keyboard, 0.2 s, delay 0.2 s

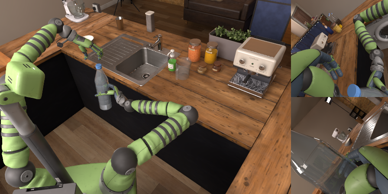R -379 920 1055, -99 0 14, 14 0 99, 76, tips 14 -4 146, 22 88 144, 5 88 145. L -367 671 1069, 11 97 23, -98 7 17, 74, tips 15 4 144, 23 -86 144, 6 -86 144. Camera 1110, -6 69 72, 100 8 0

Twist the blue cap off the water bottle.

R> x15 thumb -2 0 0 L> d8 f19 w4 k5 j3 x8 thumb 0 -1 0 index 0 1 0
